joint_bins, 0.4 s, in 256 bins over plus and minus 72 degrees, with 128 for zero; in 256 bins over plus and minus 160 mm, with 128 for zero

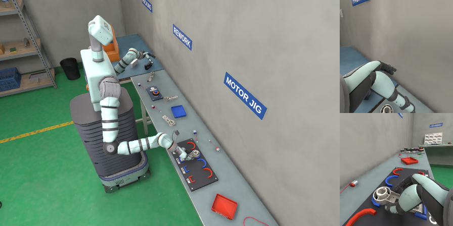R joints -17 37 20 107 17 -58 128, 379 -586 28, 75 1 -67, 0 -100 -2, 23, tips 13 15 105, 13 65 105, 5 37 62. L joints 8 20 10 130 32 -89 109, 492 328 161, 68 -40 -61, -51 -86 0, 81, tips 13 10 103, 18 -89 104, 3 -90 105. Torso joints 252. Base. Camera -24 -1186 1080, 29 65 -70, 91 -41 0

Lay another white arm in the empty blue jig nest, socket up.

127 128 129 130 130 127 128 74 128 126 128 128 129 128 128 128 128 128 128 128 128 128 128 128 255 128 128 128 128 128 128 128 128 128 128 128 128 128
